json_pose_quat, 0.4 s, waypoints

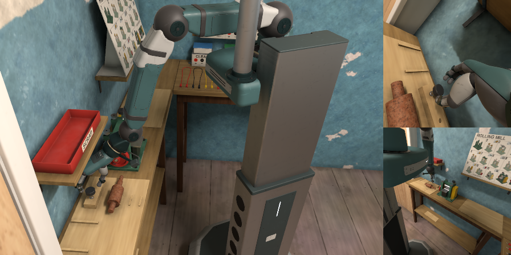R 48 637 88, 10 22 -97, -14 97 21, 45, tips 15 17 124, 24 77 125, 6 77 125. Base. Camera -797 646 890, 75 -33 -58, -39 -92 2
{"arm": {"position": [0.048, 0.637, 0.088], "rotation": [0.059, -0.065, 0.990, 0.109], "gripper": 0.045, "thumb": [0.015, 0.017, 0.124], "index": [0.024, 0.077, 0.125], "middle": [0.006, 0.077, 0.125]}, "base": [0.000, 0.000, 0.000]}

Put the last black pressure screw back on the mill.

{"arm": {"position": [0.047, 0.639, 0.082], "rotation": [0.059, -0.065, 0.990, 0.110]}}
